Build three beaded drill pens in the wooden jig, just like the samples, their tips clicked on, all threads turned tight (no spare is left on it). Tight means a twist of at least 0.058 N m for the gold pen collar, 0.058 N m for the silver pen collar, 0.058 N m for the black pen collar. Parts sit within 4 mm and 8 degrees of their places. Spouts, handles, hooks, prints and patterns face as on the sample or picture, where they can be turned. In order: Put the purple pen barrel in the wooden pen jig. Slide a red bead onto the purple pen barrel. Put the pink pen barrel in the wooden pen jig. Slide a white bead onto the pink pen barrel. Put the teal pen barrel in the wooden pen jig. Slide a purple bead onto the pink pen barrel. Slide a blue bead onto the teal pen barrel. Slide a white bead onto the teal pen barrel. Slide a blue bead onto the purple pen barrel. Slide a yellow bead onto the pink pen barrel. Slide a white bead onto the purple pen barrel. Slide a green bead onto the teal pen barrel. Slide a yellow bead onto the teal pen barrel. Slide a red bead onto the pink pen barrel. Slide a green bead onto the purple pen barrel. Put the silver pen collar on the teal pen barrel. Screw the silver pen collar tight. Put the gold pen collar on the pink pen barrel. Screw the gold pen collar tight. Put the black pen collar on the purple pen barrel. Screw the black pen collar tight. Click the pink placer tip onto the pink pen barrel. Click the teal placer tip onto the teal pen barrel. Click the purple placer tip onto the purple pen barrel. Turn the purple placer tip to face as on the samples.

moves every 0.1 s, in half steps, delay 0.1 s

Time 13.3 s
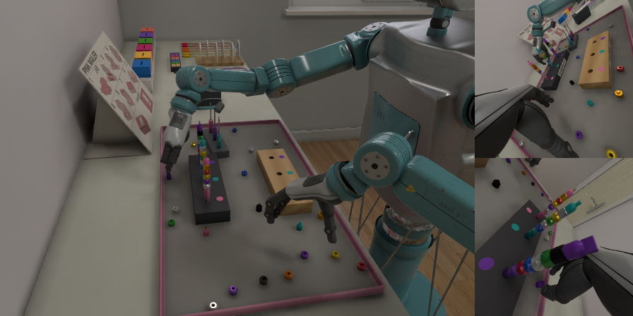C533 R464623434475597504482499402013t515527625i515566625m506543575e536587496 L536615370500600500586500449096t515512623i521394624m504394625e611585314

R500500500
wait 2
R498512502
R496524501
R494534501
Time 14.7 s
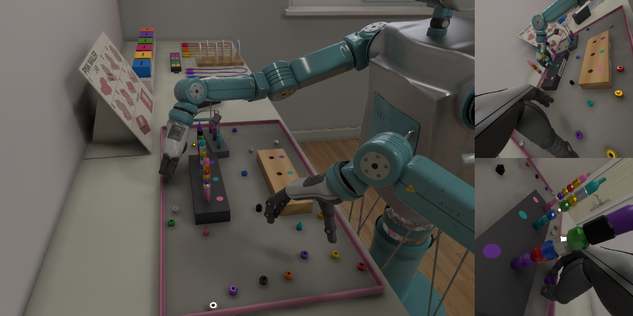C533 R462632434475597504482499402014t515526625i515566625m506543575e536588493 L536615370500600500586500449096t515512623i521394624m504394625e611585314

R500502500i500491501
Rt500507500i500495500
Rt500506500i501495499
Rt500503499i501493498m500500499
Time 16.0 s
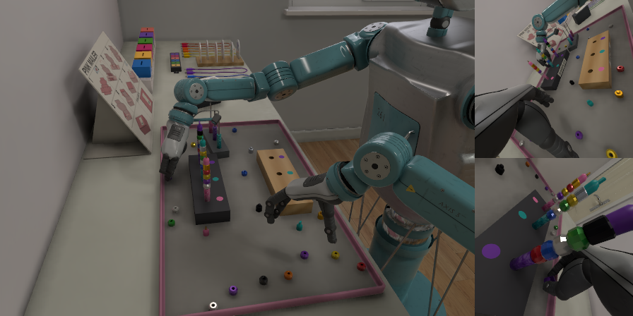C533 R462632434475597504482499402001t515534624i516557626m506544568e536588493 L536615370500600500586500449096t515512623i521394624m504394625e611585314

R502498502m500500497
R502492500
R504480499t501508498i502491497m500501497
R507472497t501505499i501494498m500501498
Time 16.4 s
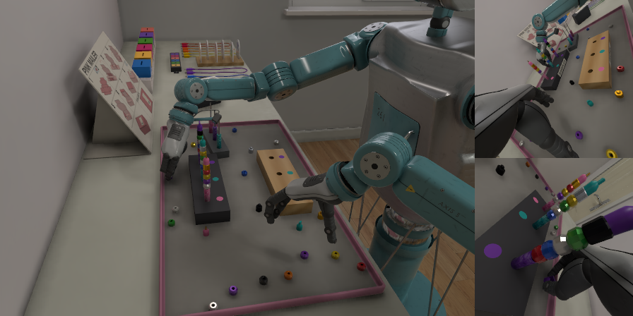C533 R462631435475597504482499402001t515534624i516557626m506544565e536589493 L536615370500600500586500449096t515512623i521394624m504394625e611585314

R504472499i500495499m500500501
R502472502
R501458508500504500500m500500503
R503446517500508500500t500505499i501494498m500500502
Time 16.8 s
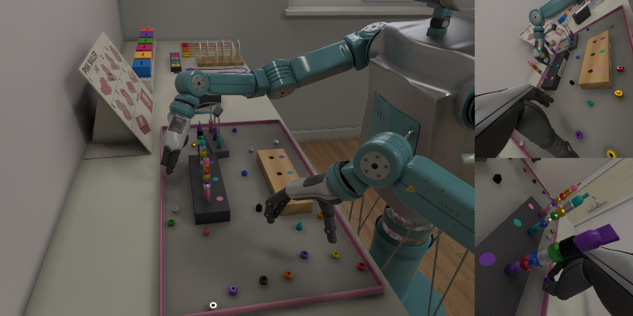C533 R463626434475597504482499402002t516534624i516558626m506544565e536588495 L536615370500600500586500449096t515512623i521394624m504394625e611585314

R509452532500508500500
R512472547500508500500t500504499i501495498m500500501
R514500561500510500500t501505498
R517522568500510500500
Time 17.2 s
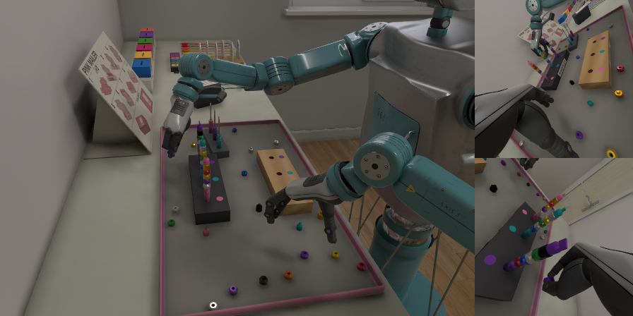C533 R465617441475597506476499403003t515533625i516557626m506544567e535588502 L536615370500600500586500449096t515512623i521394624m504394625e611585314

R516540570500510500500
R515546566500510498500e524534563
R514546559500510498500
R512544549500508500500
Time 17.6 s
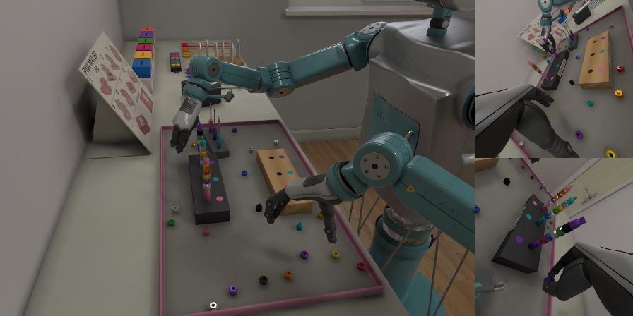C533 R468624456475597508468499405003t516533624i516557626m506544567e541597518 L536615370500600500586500449096t515512623i521394624m504394625e611585314

R509536532
R503528517500502500500
R501516506
R500508502t500504499i500496499
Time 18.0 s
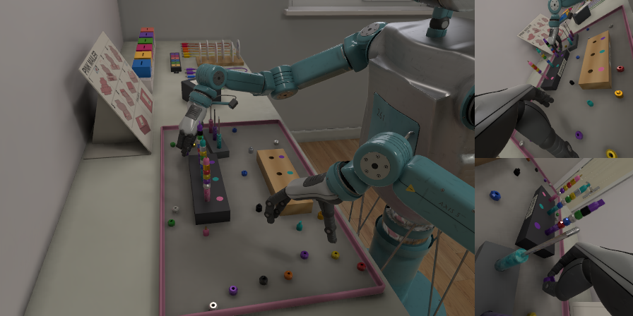C533 R470631462475597508465499406003t516533624i516557626m506544567e544600522 L536615370500600500586500449096t515512623i521394624m504394625e611585314

Rt500501500i500499500
Rt500499500i500501500
Rt500499500
Rt500498500i500502500
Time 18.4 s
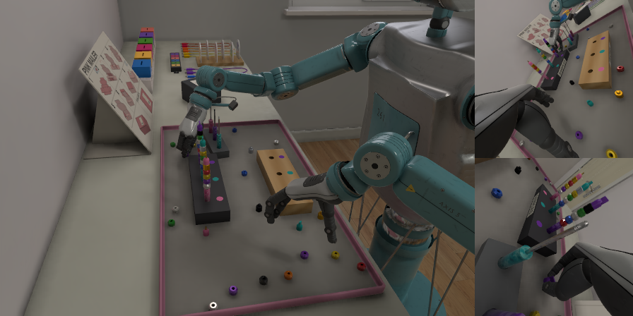C533 R470632462476597508465499406004t515532624i516558626m506544567e544601522 L536615370500600500586500449096t515512623i521394624m504394625e611585314

Rt500498500i499503500
Rt500494500i499509500m500500501
Rt500493500i499513500m500500502
Rt500495500i499512499m500501503
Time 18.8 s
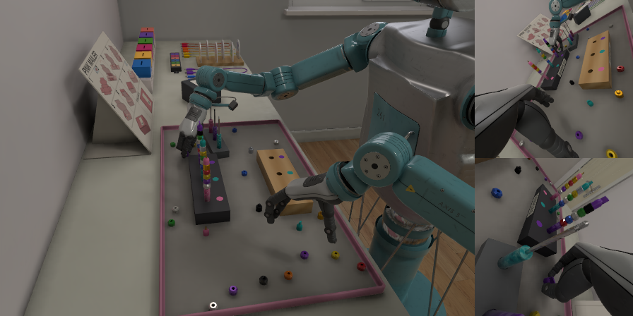C533 R470632462476597508465499406011t515528624i515563625m506544568e544601522 L536615370500600500586500449096t515512623i521394624m504394625e611585314

Rt500497500i500505500m500500502
Rt500498500i500499500m500500502
Rt500498500m500500502
Rm500500502
Rm500500502
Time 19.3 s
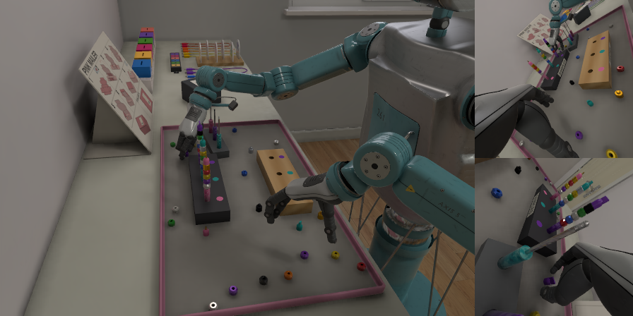C533 R470632462476597508465499406019t515523624i515569625m507545571e544601522 L536615370500600500586500449096t515512623i521394624m504394625e611585314

R500498500t501500500
R502492500m500500501
R502482500t500501500m500499501
R502470498497500491500t500502500
R502460500495500483500m500499501
